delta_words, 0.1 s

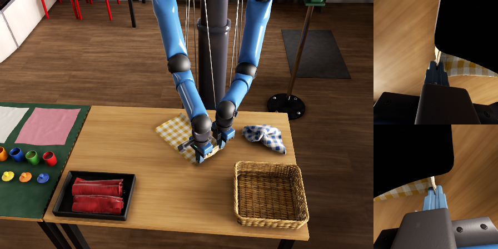R 20 1106 867, -3 100 4, 64 5 -77, 3. L 115 1106 947, -4 100 5, -64 -7 76, 2. Base. Camera 1156, -2 72 70, 100 3 0

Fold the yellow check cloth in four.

R left 1 up 22 tipaway 0 open 2 L up 22 tipaway 0 open 2 B500500500
